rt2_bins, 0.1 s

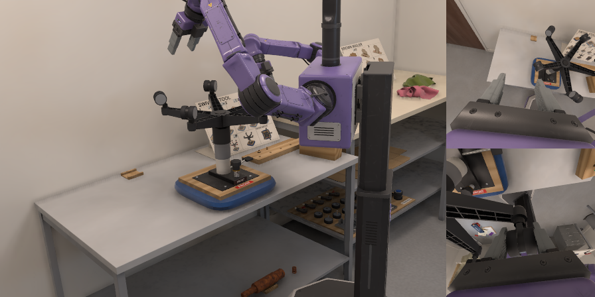R 337 -244 1090, -41 23 -88, -47 -88 -2, 51. L 448 333 1367, 54 -31 -79, -50 -87 0, 62. Base. Camera -206 1754 1600, 34 -88 -34, -94 -34 -6

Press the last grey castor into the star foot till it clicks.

0 132 124 128 128 128 134 143 128 128 128 128 128 128 86 128 128 128
